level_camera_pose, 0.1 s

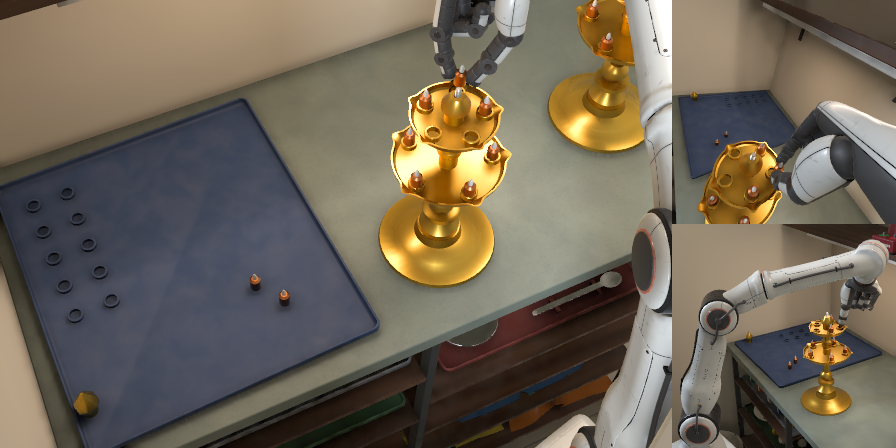R 157 861 841, -16 96 -25, -92 -5 39, 2, tips 20 49 176, 23 81 178, 9 64 89, -15 61 79, -31 59 72. Base. Camera 1182, 0 82 57, 100 1 0
R539715460484596475408495539002t500500500i500500500m500500500r500500500l500500500 B500500500

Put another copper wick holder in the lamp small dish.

R539716458484596476408495539000t501512497i502489497l501500500
